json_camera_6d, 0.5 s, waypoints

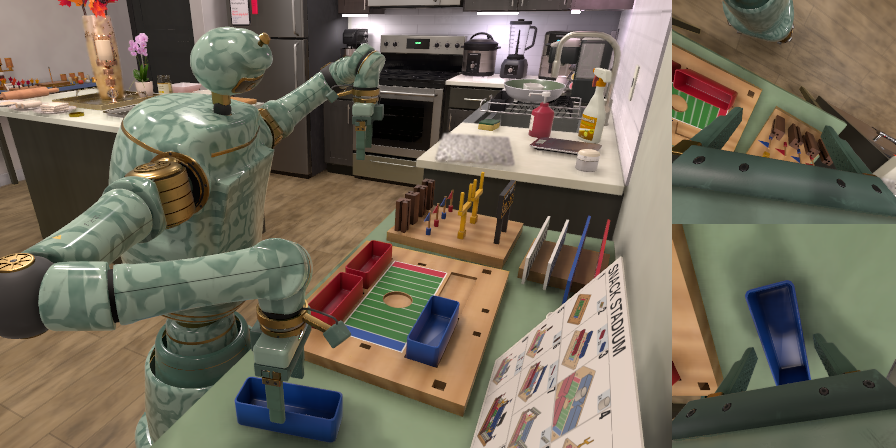R -72 248 683, 1 91 41, -23 40 -89, 79. L 74 -195 1191, 0 91 41, 21 -40 89, 110. Base. Camera 566, 0 -91 -41
{"right": {"position": [-0.072, 0.248, 0.683], "rotation": [0.973, 0.090, -0.214, -0.232, 0.402, -0.885], "gripper": 0.079}, "left": {"position": [0.074, -0.195, 1.191], "rotation": [-0.978, -0.082, 0.191, 0.208, -0.403, 0.891], "gripper": 0.110}, "base": [0.000, 0.000, 0.000]}

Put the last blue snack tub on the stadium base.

{"right": {"position": [-0.072, 0.272, 0.693], "rotation": [0.973, 0.088, -0.213, -0.230, 0.403, -0.886], "gripper": 0.055}, "left": {"position": [0.074, -0.195, 1.191], "rotation": [-0.978, -0.082, 0.191, 0.208, -0.403, 0.891], "gripper": 0.110}, "base": [0.000, 0.000, 0.000]}
